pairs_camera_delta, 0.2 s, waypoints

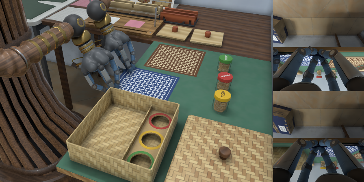R -97 -12 1070, 47 80 37, 83 -54 13, 10, tips 0 -17 179, 17 0 179, 1 12 180, -10 -1 181. L -34 -106 1195, 46 81 37, -30 -25 92, 3, tips 0 14 181, 19 0 179, 1 -8 183, -13 0 182. Base. Camera 648, 0 -80 -60

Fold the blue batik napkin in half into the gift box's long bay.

R: position x=+0 y=-1 z=+0 rotation rx=+0.1 ry=-0.1 rz=+0.1 grip=-10 thumb thumb_x=+0 thumb_y=+1 thumb_z=+0 index index_x=+0 index_y=+0 index_z=+0 middle middle_x=-1 middle_y=-9 middle_z=+0 ring ring_x=+7 ring_y=+1 ring_z=-1 | L: position x=+0 y=+0 z=+0 rotation rx=+0.1 ry=-0.1 rz=+0.1 grip=-3 thumb thumb_x=+0 thumb_y=-9 thumb_z=-2 index index_x=+0 index_y=+0 index_z=-1 middle middle_x=-1 middle_y=+7 middle_z=-2 ring ring_x=+11 ring_y=+0 ring_z=-2 | base forward=+0 left=+0 turn_left=+0.0
